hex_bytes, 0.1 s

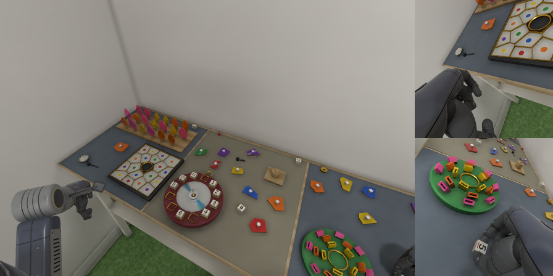R 494 611 133, -14 98 -11, -66 0 75, 6, tips 15 32 124, 15 61 125, 6 44 67, -10 40 59, -21 39 54. L -385 573 327, 0 100 0, 38 0 -93, 25, tips 16 -19 106, 16 -75 107, 6 -44 74, -10 -40 66, -21 -39 60. Base. Camera 1412, -1 66 75, 100 2 0

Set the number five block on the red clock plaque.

80E8137BC800800800FFF800800800800800800800800800800800800800800800800800800800800800BC0800800800800800800800800800800800800800800800800800800
